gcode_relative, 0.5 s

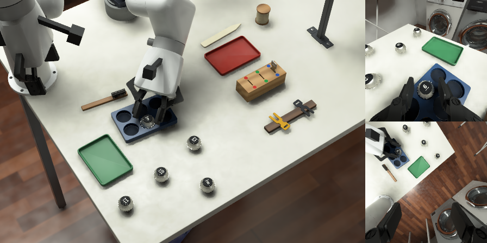R 331 -399 313, 22 5 -97, 69 -71 12, 89. L 364 -186 43, 43 -73 -53, -86 -51 0, 47. Camera 1096 -679 1197, -46 37 -81, 63 77 0

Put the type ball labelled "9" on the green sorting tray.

T1 G91 G1 X0.0 Y0.1 Z0.0
T2 G91 G1 X-0.1 Y0.3 Z0.6 A0.0 B0.0 C0.0 S26.2
